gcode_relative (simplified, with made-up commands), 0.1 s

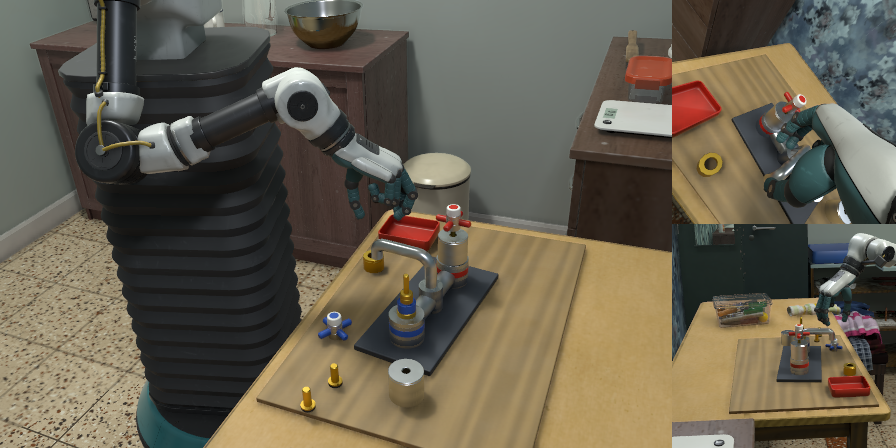R 405 -315 159, 0 0 -100, 99 12 0, 45, tips 15 16 125, 24 77 125, 6 76 125, -10 41 65, -22 39 59. Base. Camera 512 -1253 682, -16 85 -50, 99 15 -7

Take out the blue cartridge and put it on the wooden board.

G91 G1 X6.5 Y-20.4 Z1.2 A0.0 B0.1 C-2.8 S45.1
M100 (ring) 0.0 -1.0 -0.5
